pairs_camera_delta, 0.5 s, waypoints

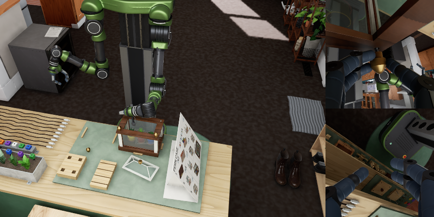R -733 -199 2125, 25 69 68, 80 -55 26, 34, tips 0 -26 145, 12 25 147, -12 25 146. L -227 25 1804, -38 6 92, -92 8 -38, 17, tips 0 17 145, 12 -15 146, -12 -18 147. Base. Camera 2301, 1 -72 -69

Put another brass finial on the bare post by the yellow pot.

R: position x=+0 y=+0 z=+0 rotation rx=+0.0 ry=+0.0 rz=+0.0 grip=+1 thumb thumb_x=+0 thumb_y=+1 thumb_z=+0 index index_x=+0 index_y=+0 index_z=+0 middle middle_x=+0 middle_y=+0 middle_z=+0 | L: position x=+0 y=+4 z=+5 rotation rx=-0.3 ry=+0.2 rz=-0.2 grip=-15 thumb thumb_x=+0 thumb_y=-11 thumb_z=-4 index index_x=+0 index_y=+10 index_z=-4 middle middle_x=+0 middle_y=+15 middle_z=-6 | base forward=+0 left=+0 turn_left=+0.0
